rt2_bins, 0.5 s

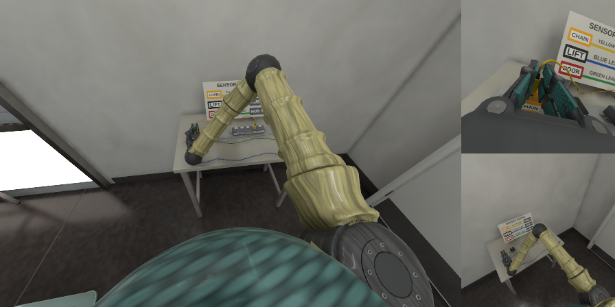R 878 -158 88, 95 -32 0, -32 -95 -1, 12. Base. Camera 122 -35 669, 61 -29 -74, -43 -90 0

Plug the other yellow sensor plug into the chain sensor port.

0 128 127 118 128 128 128 254 128 128 128
